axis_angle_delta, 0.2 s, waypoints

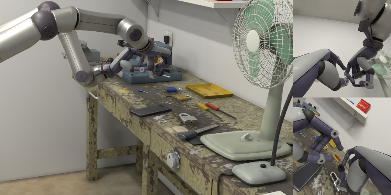R 762 -4 171, 22 9 -97, 79 57 24, 0, tips 18 34 113, 25 68 114, 5 32 79, -11 28 70. L 721 46 213, 88 -46 -16, -32 -30 -90, 6, tips 16 -31 136, 24 -71 138, 5 -36 98, -11 -31 88. Camera 415 -1747 608, 16 95 -28, 99 -16 3

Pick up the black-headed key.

right position: 0.0 0.3 1.2; rotation: 0.66 0.03 -0.75 3.3; thumb: 0.0 0.2 -0.1; index: 0.0 -0.4 -0.3; middle: 0.0 0.0 0.0; ring: 0.0 0.0 0.0
left position: 0.5 -0.5 -0.1; rotation: 0.03 -0.11 0.99 0.2; gripper: 0.6; thumb: 0.0 0.0 0.0; index: 0.0 0.0 0.0; middle: 0.0 0.0 0.0; ring: 0.0 0.1 0.0
